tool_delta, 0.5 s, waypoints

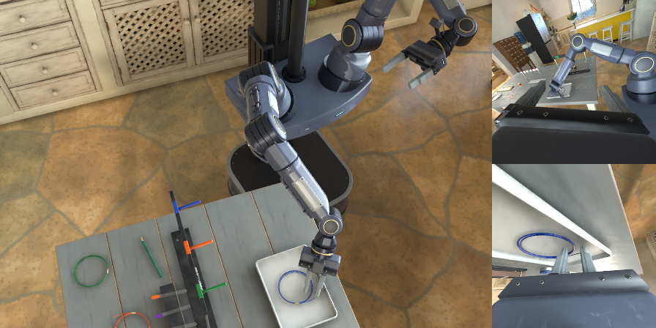R 177 1646 607, -20 76 -62, 95 0 -30, 24. L 416 1253 1085, -82 24 -52, -41 39 83, 110. Base. Camera 1668, -1 84 54, 100 1 0

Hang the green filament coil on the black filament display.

R487395376500499501510 L500500500500500500500 B500500500
